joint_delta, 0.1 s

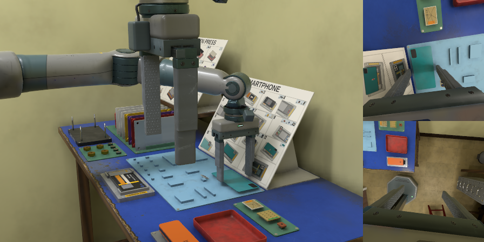R joints -11 123 35 127 -52 85 -131, 389 -350 1118, 0 0 -100, 0 -100 0, 128. L joints 89 19 -98 63 93 -82 -42, 751 139 829, 0 0 -100, -100 -8 0, 85. Torso joints 628. Base. Camera 219 -871 1285, 33 91 -25, 94 -35 -2

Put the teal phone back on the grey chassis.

L498498499497499501499497 B500500500
